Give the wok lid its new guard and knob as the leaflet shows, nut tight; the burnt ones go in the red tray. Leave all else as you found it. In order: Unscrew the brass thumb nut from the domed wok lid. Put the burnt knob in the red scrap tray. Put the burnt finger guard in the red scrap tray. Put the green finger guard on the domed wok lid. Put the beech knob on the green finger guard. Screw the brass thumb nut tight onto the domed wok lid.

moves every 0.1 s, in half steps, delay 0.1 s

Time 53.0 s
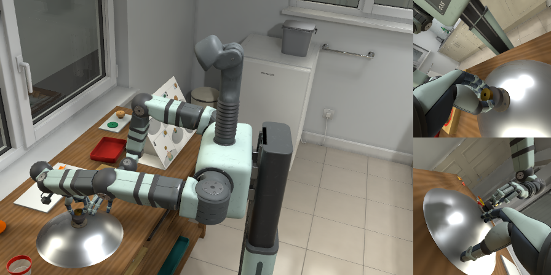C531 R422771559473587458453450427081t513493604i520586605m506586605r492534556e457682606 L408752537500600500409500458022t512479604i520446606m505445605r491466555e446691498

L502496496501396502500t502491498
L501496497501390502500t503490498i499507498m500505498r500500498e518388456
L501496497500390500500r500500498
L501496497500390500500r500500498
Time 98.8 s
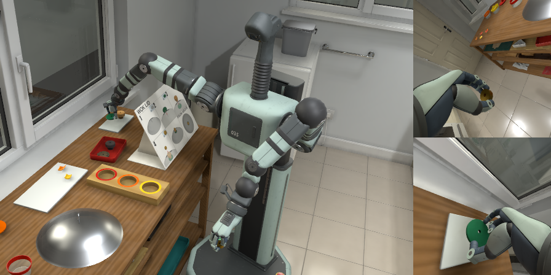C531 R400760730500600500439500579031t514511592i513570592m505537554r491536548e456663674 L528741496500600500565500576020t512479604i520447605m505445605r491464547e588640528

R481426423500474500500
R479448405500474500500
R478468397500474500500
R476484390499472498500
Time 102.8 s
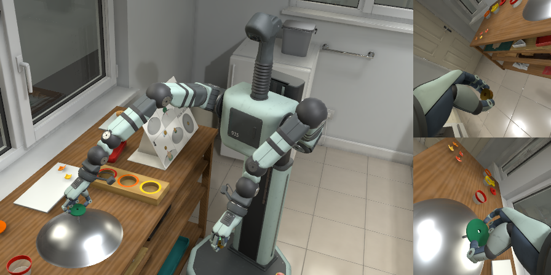C531 R408750536499600499426499433031t514511592i513570592m505538552r491537547e472666595 L529741496500600500565500576020t513478604i521446606m505445605r491464547e589639528

R498508504t499508497i501490497
R499510503t499507498i501491498
R499512503t499506498
R501512504i501492498
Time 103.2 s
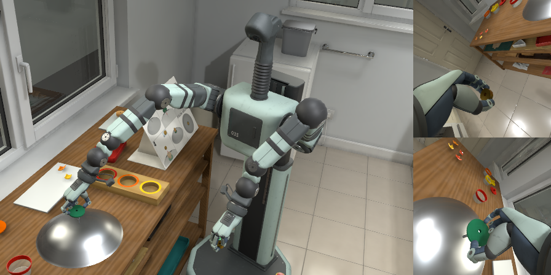C531 R408752536499600499426499433031t513511592i513571592m505538552r491537547e472667595 L529741496500600500565500576020t513478604i521446606m505445605r491464547e589639528

R502510503
R502510503
R501510502t500505499
R501510502502500499500
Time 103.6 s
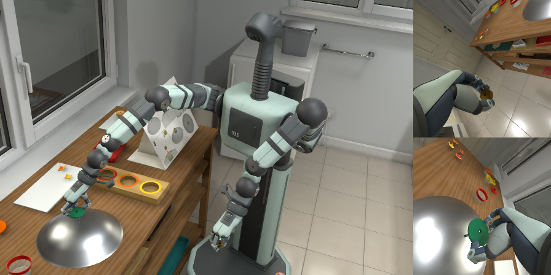C531 R408754536499600499426499433031t513511591i513571592m505538552r491537547e471669595 L529741496500600500565500576020t513478604i521446606m505445605r491464547e588639528

Ri501492499
R502510503
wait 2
R502508503
R502504503
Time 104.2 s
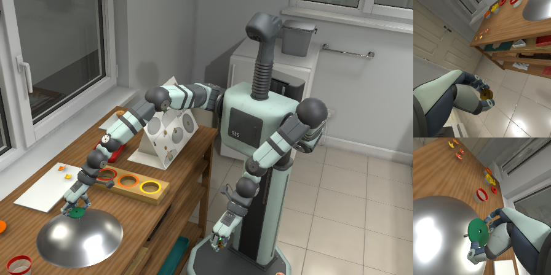C531 R408754536499600499426499433031t513511591i513571591m505538552r491537547e471669595 L529741496500600500565500576020t513478604i521446606m505445605r491464547e588640528

R502500503
R504496502 Lt500490497i498508497
R505492504
R505492504
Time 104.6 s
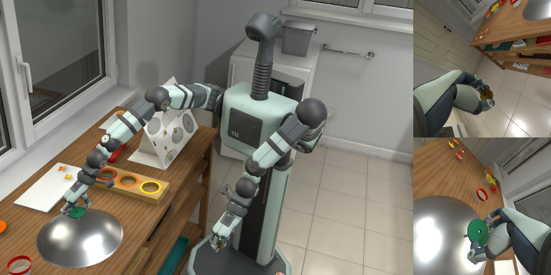C531 R408753536500600500426500433031t513511591i513570592m505538552r491537547e471668595 L528742496500600500565500576020t512478604i520447606m505445605r491464547e588639528

R504496502 Lt501489497i499506498
R504500502
R504506502
R503508501
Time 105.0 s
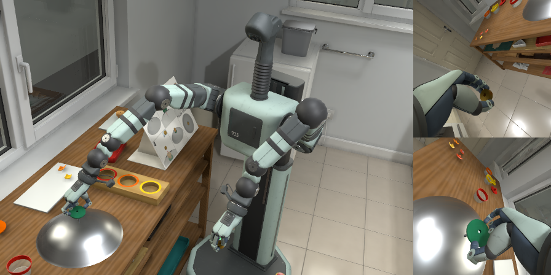C531 R408753537500600500426499433031t513511591i513570592m505538552r491537547e472668595 L529741496500600500565500576020t511478604i520447605m505445605r491464547e589639528

R501508502
R502510503
hold
hold
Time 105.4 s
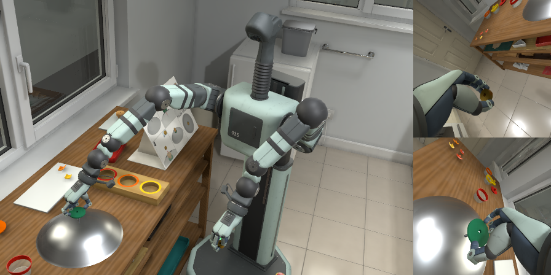C531 R408754536499600499426499433031t513511591i513570592m505538552r491537547e471668595 L529741496500600500565500576020t511478604i520447605m505445605r491464547e588639528

R502506503 Lt503489498
R502502503
R502498503
R502494503
